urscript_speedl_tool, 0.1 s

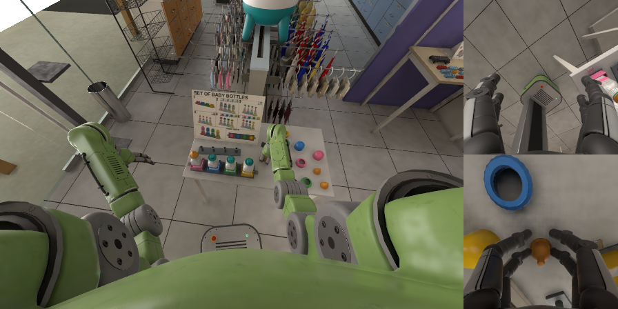R 210 827 447, 0 100 0, -50 0 -87, 26, tips 19 -21 147, 18 21 147, -18 23 147, -18 -23 147. L -425 629 277, 0 100 0, 69 0 72, 126, tips 18 74 147, 18 -74 147, -18 -74 147, -18 74 147. Base. Camera 845, 0 87 50, 100 0 0

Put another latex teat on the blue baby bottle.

speedl(in_tool([-0.001, 0.001, -0.052, 0.00, 0.00, 0.00]), a=5) # right
rq_move(200) # right
set_thumb([0.000, 0.000, 0.000]) # right
set_index([0.000, 0.000, 0.000]) # right
set_middle([0.000, 0.000, 0.000]) # right
set_ring([0.000, 0.000, 0.000]) # right
speedl(in_tool([0.000, 0.000, 0.000, 0.00, 0.00, 0.00]), a=5) # left
rq_move(0) # left
set_thumb([0.000, 0.000, 0.000]) # left
set_index([0.000, 0.000, 0.000]) # left
set_middle([0.000, 0.000, 0.000]) # left
set_ring([0.000, 0.000, 0.000]) # left
set_base([0.000, 0.000, 0.00])
